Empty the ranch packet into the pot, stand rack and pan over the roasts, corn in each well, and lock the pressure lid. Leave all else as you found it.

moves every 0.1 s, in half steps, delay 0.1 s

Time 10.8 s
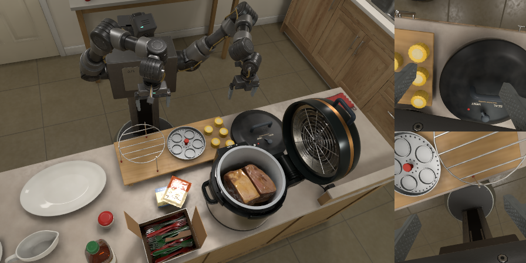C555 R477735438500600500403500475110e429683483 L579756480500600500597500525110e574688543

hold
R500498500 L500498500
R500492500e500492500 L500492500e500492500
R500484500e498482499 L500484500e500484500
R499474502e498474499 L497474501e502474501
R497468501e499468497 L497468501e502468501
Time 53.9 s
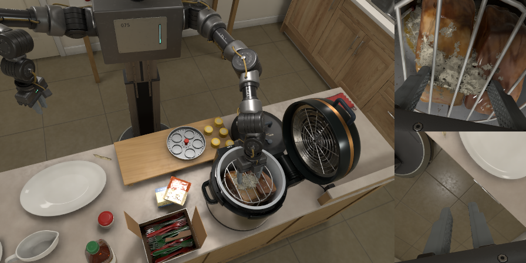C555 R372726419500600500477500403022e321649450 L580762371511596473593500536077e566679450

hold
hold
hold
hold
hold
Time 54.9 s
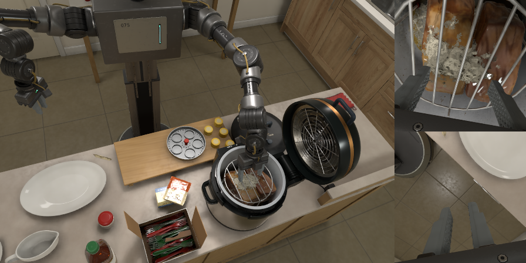C555 R372726419500600500477500403022e321649450 L580753371511595472594500535077e566675451

L477428526504528493500
L466444538504546489493e529432534
L456462546507558485486
L450480552506566483500
L450492552506566483493
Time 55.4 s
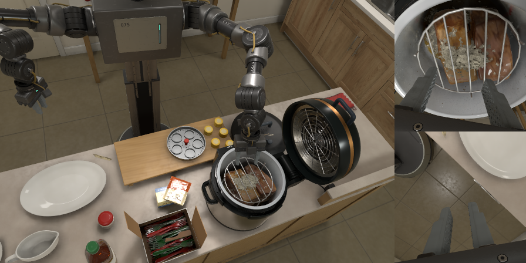C555 R372726419500600500477500403022e321649450 L571739380510596472599489499060e571659458

L450500552506568483500
L449506549508568484494
L452512548508568484500e507476519
L452514548506568483500e505480515
L453518546505566484500e513498513
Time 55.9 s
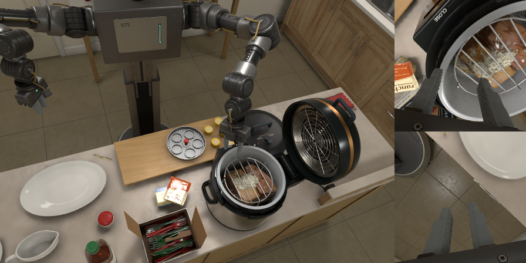C555 R372726419500600500477500403022e321649450 L558740393508596472577476441047e576652465

L453522546505566484500e514508508
L457528544505566484500e506508501
L458532542504568481500
L458536542504568481500e506522494
L456540541503568483500e505528491
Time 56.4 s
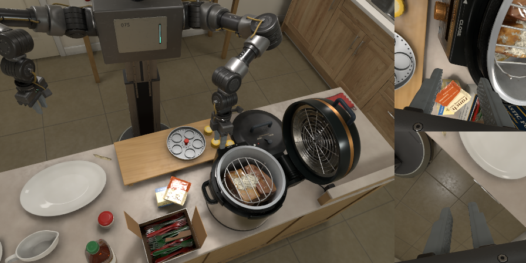C555 R372726419500600500477500403022e321649450 L547746404506596471525471408047e578652466

L459544541503566483500e499520490
L462546540503566483500e489512487
L462546540503568483500e490520485
L460546539501568482500e498536485
L459548541501568482500e495544481
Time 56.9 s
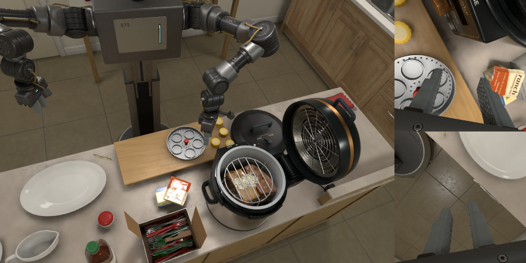C555 R372726419500600500477500403022e321649450 L536758415503596471463474411047e578658463

L462548540501566482500
L462548540501568482500
L459546541501568482500
L459546541501568482500
L460546539499566483500
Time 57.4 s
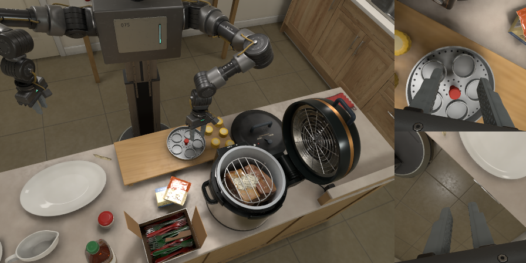C555 R372726419500600500477500403022e321649450 L526771425501596471415486450047e574667457

L462546540499566483500e478550478
L466542538499562483500e481548481
L472534530501548487500e480540483
L481522519501532491500e484524488
L489512510500516496500e490508494
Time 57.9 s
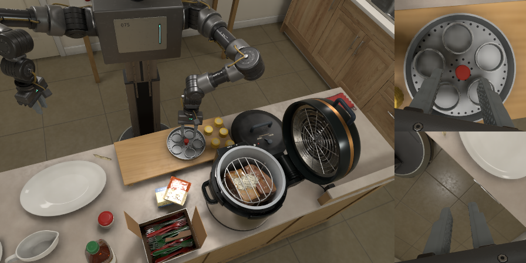C555 R372726419500600500477500403022e321649450 L517781434499596471400499499047e568678452

Le497504498
hold
hold
hold
L502508497
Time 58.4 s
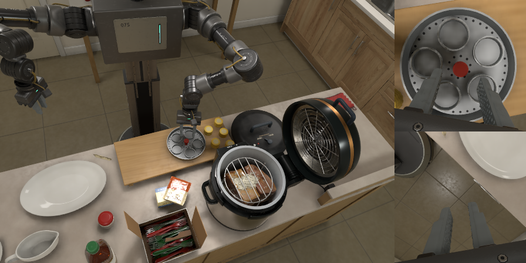C555 R372726419500600500477500403022e321649450 L516782435499596471400500503047e567680451

L500520493
L500534488
L501540487
L502536489
L501524491
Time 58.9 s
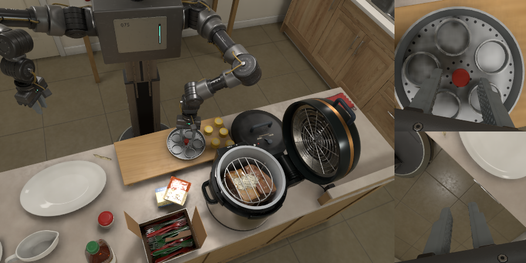C555 R372726419500600500477500403022e321649450 L516789432499596471400500503047e567685451

L500512496
hold
hold
L499500502500500500468
hold
